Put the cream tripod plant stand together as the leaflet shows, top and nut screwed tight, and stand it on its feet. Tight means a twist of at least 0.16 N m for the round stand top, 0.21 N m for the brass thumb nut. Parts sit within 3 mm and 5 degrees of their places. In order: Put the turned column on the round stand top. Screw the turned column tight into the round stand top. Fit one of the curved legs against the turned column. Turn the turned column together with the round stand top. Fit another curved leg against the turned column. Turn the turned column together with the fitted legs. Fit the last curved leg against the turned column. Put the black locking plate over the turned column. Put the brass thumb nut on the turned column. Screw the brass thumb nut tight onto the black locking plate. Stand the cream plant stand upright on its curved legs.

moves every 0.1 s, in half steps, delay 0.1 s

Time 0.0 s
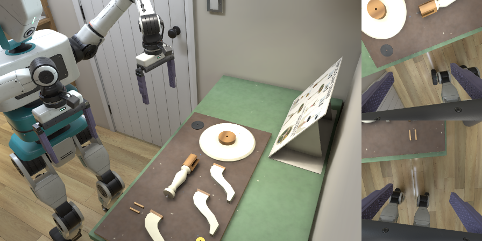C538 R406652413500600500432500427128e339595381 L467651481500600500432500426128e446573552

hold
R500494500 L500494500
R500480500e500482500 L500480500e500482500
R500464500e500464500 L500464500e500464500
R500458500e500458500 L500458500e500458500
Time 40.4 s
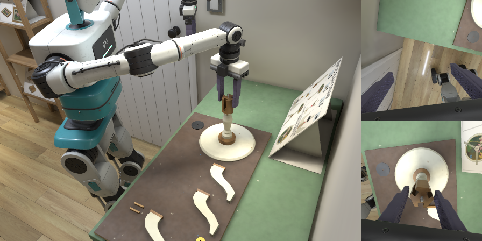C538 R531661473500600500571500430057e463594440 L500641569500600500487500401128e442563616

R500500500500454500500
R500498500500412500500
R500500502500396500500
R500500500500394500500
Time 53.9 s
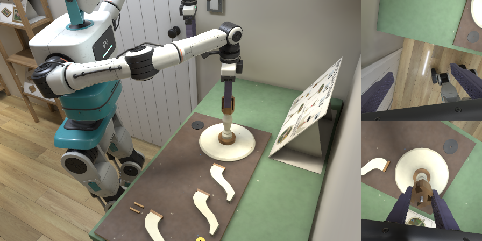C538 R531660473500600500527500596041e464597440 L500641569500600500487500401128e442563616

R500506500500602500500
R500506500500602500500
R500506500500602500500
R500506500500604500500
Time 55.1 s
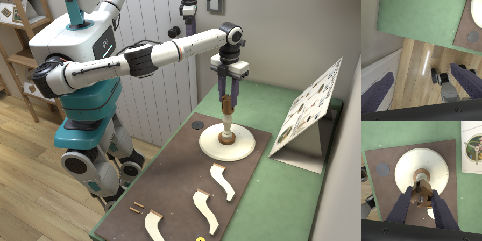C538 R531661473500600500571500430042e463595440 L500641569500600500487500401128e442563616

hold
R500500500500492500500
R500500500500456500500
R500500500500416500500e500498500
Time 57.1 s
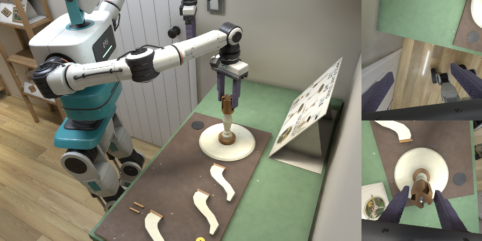C538 R531661474500600500427500569056e464598439 L500641569500600500487500401128e442563616

R500500500500396500500
R500500500500396500500
R500500500500396500500
R500500500500396500500
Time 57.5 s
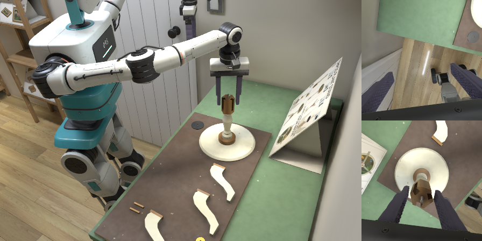C538 R531661473500600500400500495056e464599439 L500641569500600500487500401128e442563616

R500498500500396500500
R500498500500396500500
R500500500500396500500
R500500500498404500500
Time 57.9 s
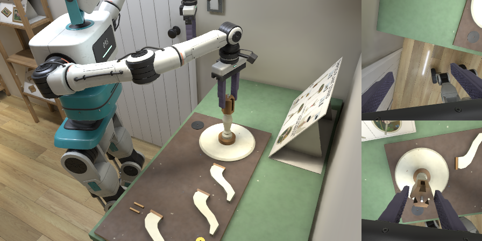C538 R531661474500600500434500425056e464599439 L500641569500600500487500401128e442563616

R500500500498442500500
R500500500500480500500
R500500500
R500500500500500500460
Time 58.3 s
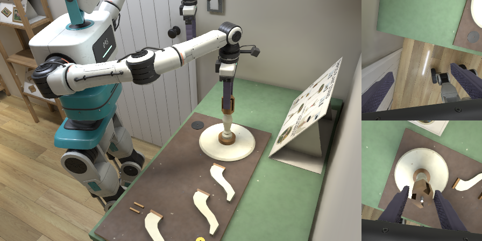C538 R531661473500600500475500403056e464600439 L500641569500600500487500401128e442563616

R500498500500502500460
R500498500500502500460
hold
R500500500500500500460
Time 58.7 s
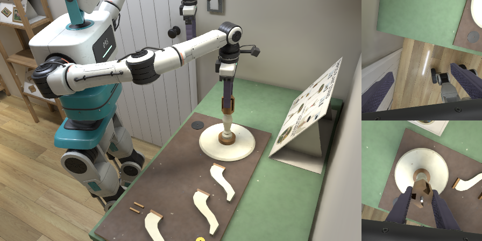C538 R531660473500600500475500403041e464600439 L500641569500600500487500401128e442563616

R500500500500500500490
R500500500500500500490
R500500500500500500490
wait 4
R500502500500542500500
R500504500500586500500
R500504500500598500500
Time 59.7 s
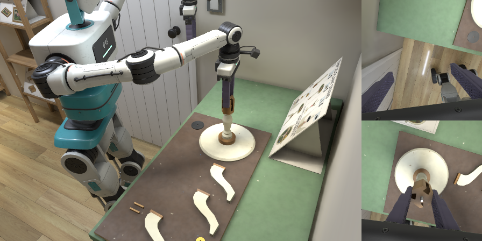C538 R531660473500600500453500412041e464600439 L500641569500600500487500401128e442563616

R500506500500598500500
R500508500500598500500e498492500
R500508500500598500500e498496498
R500508500500598500500e500502498
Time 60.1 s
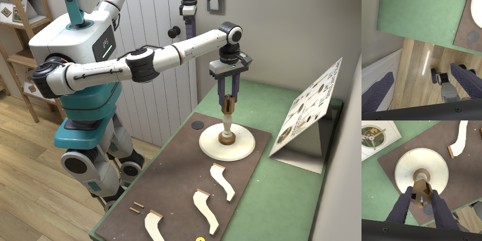C538 R531661473500600500405500469041e464599440 L500641569500600500487500401128e442563616

R500510500500598500500e498502496
R500510500500598500500e500502498
R500510500500600500500e498502496
R500510500500600500500e498502496
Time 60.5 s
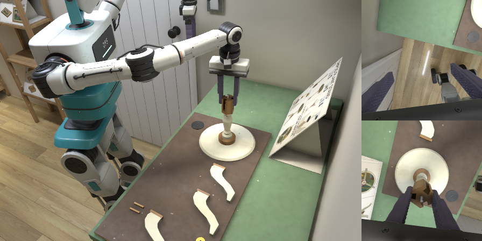C538 R531661473500600500410500543041e464598440 L500641569500600500487500401128e442563616

R500510500500594500500e498500496
R502508498500560500490
R502506498500524500490
R502504500500508500490
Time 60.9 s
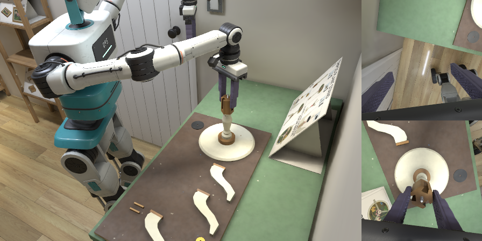C538 R530661474499600500443500582046e464598440 L500641569500600500487500401128e442563616

R502504498500504500490
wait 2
R500506498500540498500
R502506498500580498500
R502506500500594500490
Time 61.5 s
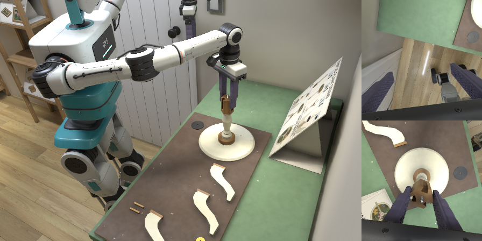C538 R530661474500600500448500585047e464598439 L500641569500600500487500401128e442563616

R502504500500594500490
R500504500500592500490
R500502500500586500490
R500500502500552500490
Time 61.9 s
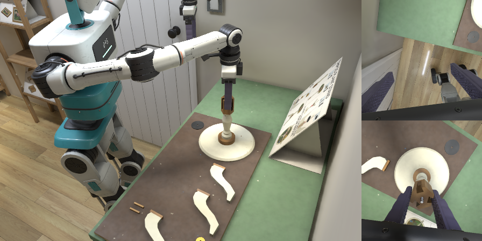C538 R531662473500600500514500599044e464598439 L500641569500600500487500401128e442563616

R500500500500518500490
R500500500500504500490
hold
hold
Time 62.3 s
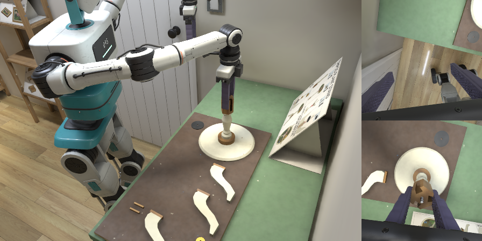C538 R531662474500600500545500590042e464598439 L500641569500600500487500401128e442563616

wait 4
R500502500500540500500
R500502500500578500500
R500502500500592500500
R502504498500594500500
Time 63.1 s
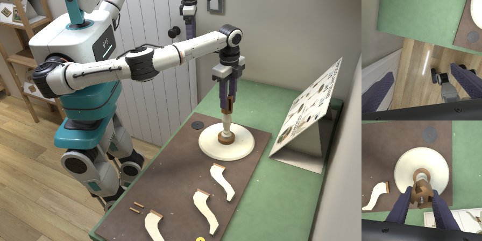C538 R530662474500600501574500567042e464597439 L500641569500600500487500401128e442563616

R502502498498592500500
R500502500498586500500
R500502500500554500500
R500502500500520500500
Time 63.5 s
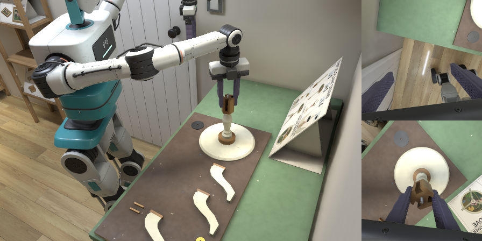C538 R531663474500600500600500510042e464597439 L500641569500600500487500401128e442563616

hold
hold
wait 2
R500500500500548500500
R500500500500594500500
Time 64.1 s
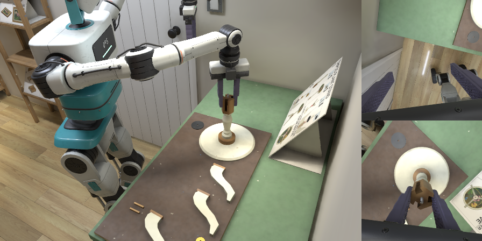C538 R531663473500600500600500506041e464597439 L500641569500600500487500401128e442563616

R500500498500608500500
R500500498500602500515e498488504
R500500500498564500500
hold
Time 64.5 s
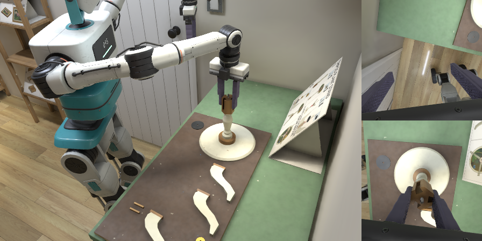C538 R531663473500600500578500437042e463595439 L500641569500600500487500401128e442563616

R500500500500504500500
R500500500500494500500
R500500500500456500500
R500500500500416500500
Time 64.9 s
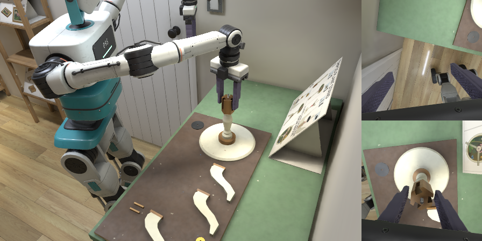C538 R531663473500600500572500430057e463595440 L500641569500600500487500401128e442563616

R500498500500402500500
R500498500500400500500
R500498500500398500500
R502498500500398500500
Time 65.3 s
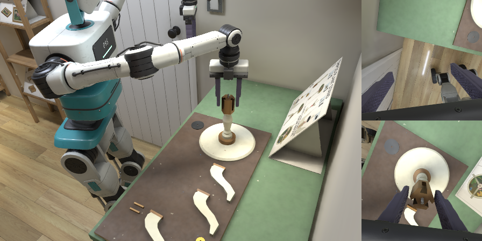C538 R530663474500600500600500495057e464596439 L500641569500600500487500401128e442563616

R500498500500400500500
R500498500500406500500
R500500500500442500500
R500500502500480500500
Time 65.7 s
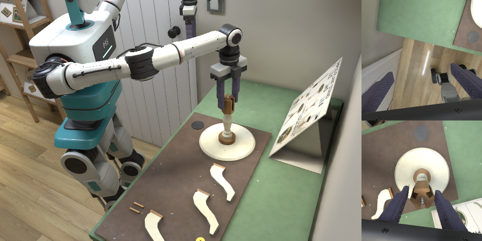C538 R531662473500600500576500565057e464597439 L500641569500600500487500401128e442563616

hold
R500500500500502500460
R500500500500502500460
R500500500500500500460
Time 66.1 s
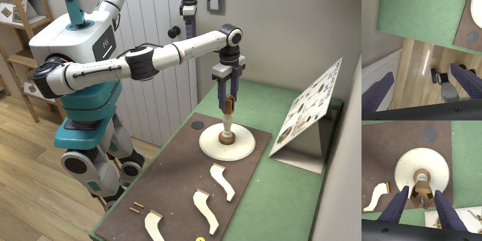C538 R530662474500600500570500571057e464597439 L500641569500600500487500401128e442563616

hold
hold
R500500498500500500460
R500498498500500500490
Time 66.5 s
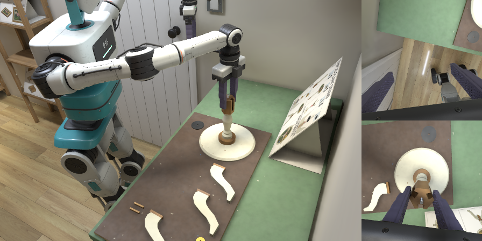C538 R531662474500600500570500572048e464597439 L501641569500600500487500401128e442563616

R500498498500500500490
R500500500500500500490
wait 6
R500500498
hold
hold
R500502498500512500500
R500502498500524500500
R500504498500530500500
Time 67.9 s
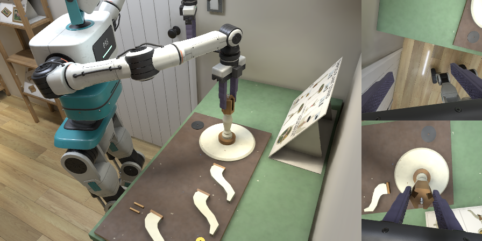C538 R531662474500600500572500569048e464597439 L500641569500600500487500401128e442563616

R500506498500528500500
R500504498500518500500
hold
hold
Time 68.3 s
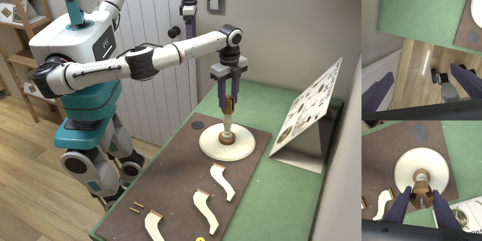C538 R531662473500600500583500555047e464597439 L500641569500600500487500401128e442563616

R500506500500538500500
R500508500500578500500
R500508500500590500490
R498506500500590500460
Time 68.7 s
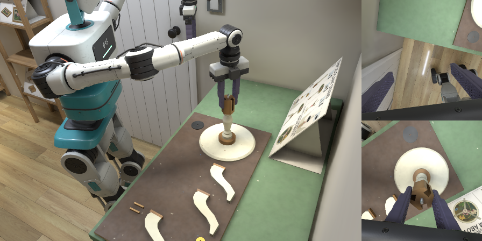C538 R531663473500600500596500528042e464597439 L500641569500600500487500401128e442563616

R500504500500592500490
R502502500500586500490
R500502500500554500490
R500502500500520500490
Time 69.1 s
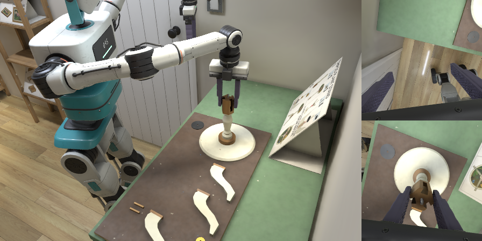C538 R531663473500600500593500463047e464596439 L500641569500600500487500401128e442563616

hold
hold
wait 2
R500502500500518500500
R500502500500536500500
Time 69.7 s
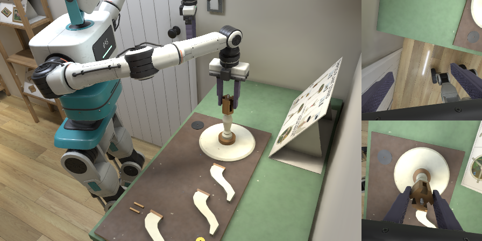C538 R531663473500600500590500456047e464596439 L500641569500600500487500401128e442563616

R500500500500544500500
R502500500500540500510
R502500500500524498509
R500500500
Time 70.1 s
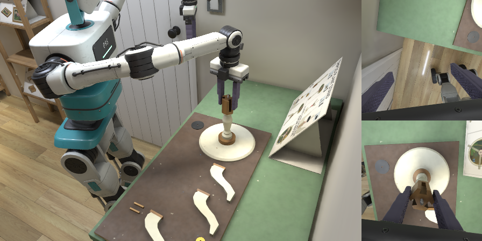C538 R531664473500600500574500433048e464596440 L500641569500600500487500401128e442563616

R500500500500502500500
R500500502500494500500
R500500502500462500500
R500500500500428500500
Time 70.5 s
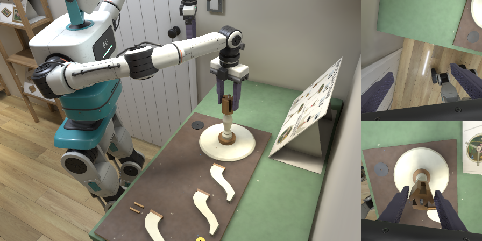C538 R531664473500600500573500431057e464596439 L500641569500600500487500401128e442563616

R500500500500412500500
R500498500500410500500
R500498500500410500500
R500500500500410500500
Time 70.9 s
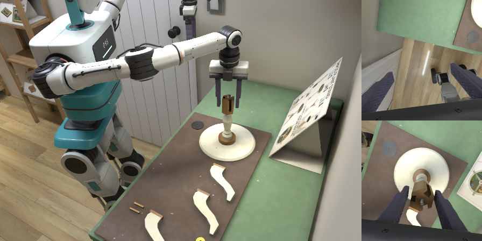C538 R531663473500600500599500487057e464597439 L500641569500600500487500401128e442563616

R500500500498410500500
R500500500500410500500
R500498500500410500500
R500498498500410500500
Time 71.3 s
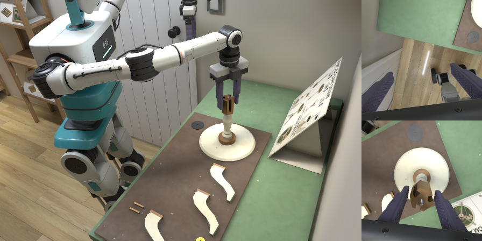C538 R531663473500600500584500554057e464598439 L500641569500600500487500401128e442563616

R500498500500410500500
R500500502500416500500
R500500500500448500500
hold
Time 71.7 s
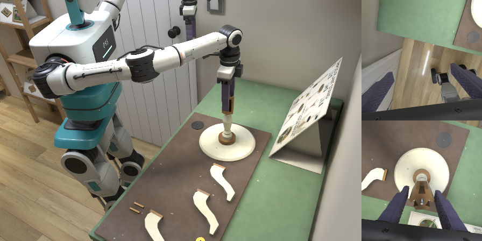C538 R531663473500600500532500595057e464598439 L500641569500600500487500401128e442563616

hold
R500500500500500500460
R500500500500500500460
R500498500500500500460
hold
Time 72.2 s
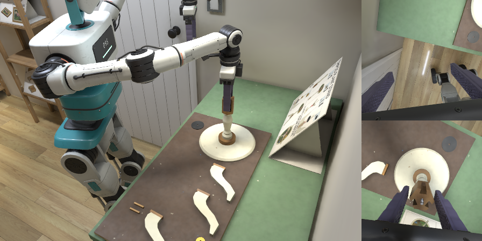C538 R531663473500600500525500597057e464599439 L500641569500600500487500401128e442563616

R500500502500500500460
R500500500500502500490
R500500500500502500490
R500500500500500500490
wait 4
R500500500500500500512
hold
hold
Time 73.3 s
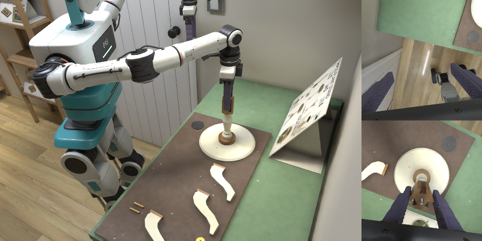C538 R530663473500600500525500597047e464598439 L500641569500600500487500401128e442563616

hold
R500494500
R500484500
R500468500
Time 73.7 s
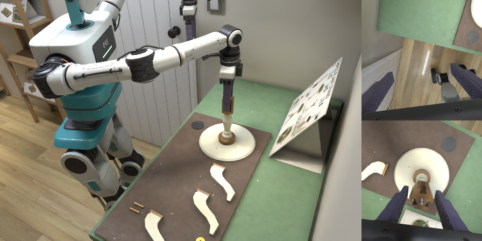C538 R530662473500600500525500597059e464598439 L500641569500600500487500401128e442563616

R500450500
R496444498500494500500
R492452492500486500500
R489468485500478502512
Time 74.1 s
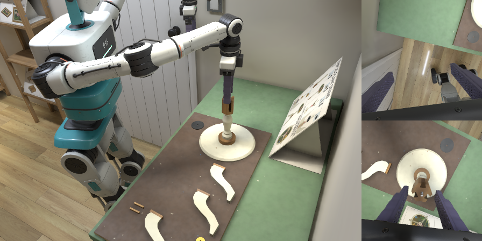C538 R530652473500600500523500597059e463594440 L500641569500600500487500401128e442563616

R485484481502472504500
R483496477502466504500
R485502475502464504500
R487506475502464504500e493496476
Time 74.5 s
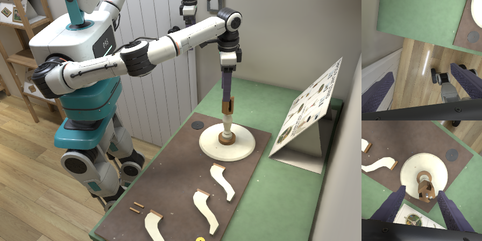C538 R527648469498600501502499600071e462592436 L500641569500600500487500401128e442563616

R487512475502464502500
R487516473502466502500
R490522471502466502500
R492528470502464502500
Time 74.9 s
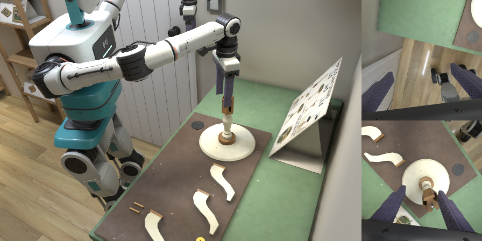C538 R525650464496600501477498597071e461592429 L500641569500600500487500401128e442563616

R492532470502464502500
R492536468502464500500
R494542466502464500500
R494548464502466500500
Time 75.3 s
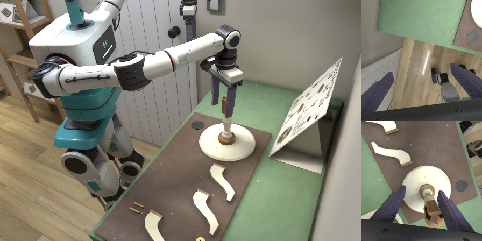C538 R523657456495600501448496585071e459595422 L500641569500600500487500401128e442563616

R492550464502466500500
R492556462502464498500
R492560460500464498500
R490564455500464498500
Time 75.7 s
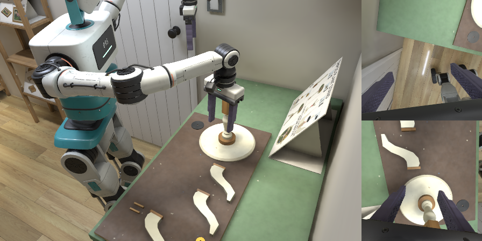C538 R521667449494600501429495570071e457601414 L500641569500600500487500401128e442563616

R490568455502464496500
R489572453500466496500
R485572453498468496500
R486560461500474496500
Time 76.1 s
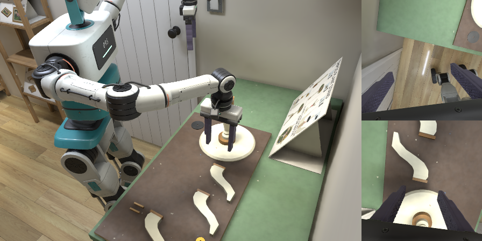C538 R519684438497600500411497545071e453608406 L500641569500600500487500401128e442563616

R490540471500482496500
R493522484500490496500
hold
R500502500
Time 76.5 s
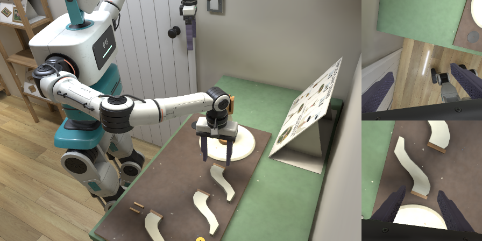C538 R516694431500600500405500531071e449613401 L500641569500600500487500401128e442563616

hold
hold
R500508500
R500522500
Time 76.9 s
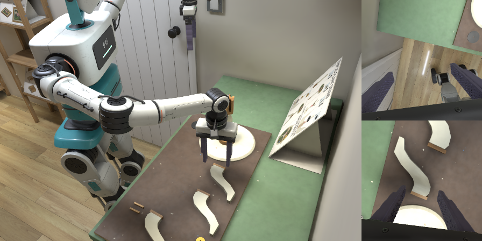C538 R516694431500600500405500531071e449613400 L500641569500600500487500401128e442563616

R500540498
R500552498
R500550500
R500542500500500500460
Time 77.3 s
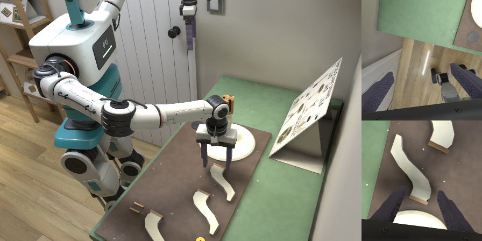C538 R516702431500600500405500531071e450617402 L500641569500600500487500401128e442563616

R500528500500500500460
R502514500500498500460
R502504500500500500460
R500502500500500500460
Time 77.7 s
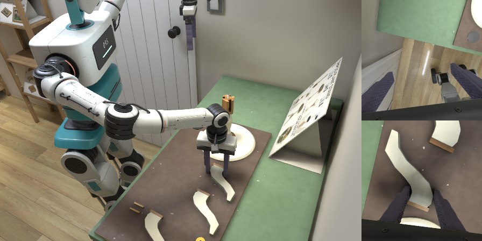C538 R516709431500600500405499530048e450620403 L500641569500600500487500401128e442563616

R500502500500500500490
R500502500500500500490
R500502500500500500490
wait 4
R500492500
R500480500
R502464500500498494500
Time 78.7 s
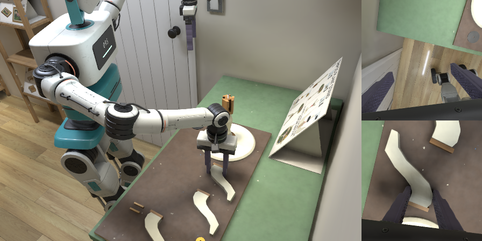C538 R516708431499600500405499531048e450620403 L501641569500600500487500401128e442563616

R506458500503494488500
R510464497505490480500
R514474497508486472500e462484456
R514478499510484468500
